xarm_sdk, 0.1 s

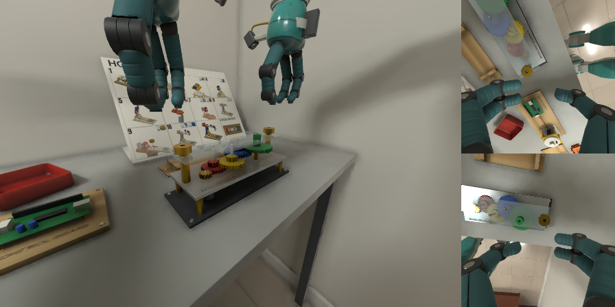R 428 -251 932, 1 -1 -100, 48 -88 1, 47, tips 0 -33 130, 12 31 131, -12 31 130. L 375 -42 930, 1 0 -100, -97 24 -1, 46, tips 0 32 130, 12 -31 131, -12 -31 131. Base. Camera 180 -38 942, 86 -38 -34, -40 -91 0
right.set_servo_cartesian([427.7, -250.7, 931.7, 179.2, -0.3, 28.6])
right.set_gripper_position(316)
right.move_thumb(0.0, -33.1, 130.1)
right.move_index(11.5, 30.8, 130.5)
right.move_middle(-11.5, 31.0, 130.5)
left.set_servo_cartesian([374.9, -41.6, 930.3, -179.7, 0.0, -103.9])
left.set_gripper_position(312)
left.move_thumb(0.0, 32.3, 129.7)
left.move_index(11.5, -31.1, 131.2)
left.move_middle(-11.5, -31.1, 130.5)
base.move(0.0, 0.0, 0.0)

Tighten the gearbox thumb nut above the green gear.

right.set_servo_cartesian([412.6, -250.1, 951.6, 179.3, 0.0, 28.6])
right.set_gripper_position(314)
right.move_thumb(0.0, -32.5, 129.5)
right.move_index(11.5, 30.9, 130.4)
right.move_middle(-11.5, 30.6, 130.4)
left.set_servo_cartesian([363.5, -30.8, 948.7, -180.0, 0.1, -103.8])
left.set_gripper_position(310)
left.move_thumb(0.0, 32.6, 129.6)
left.move_index(11.5, -30.8, 131.1)
left.move_middle(-11.5, -31.5, 130.7)
base.move(0.1, 0.0, 0.0)
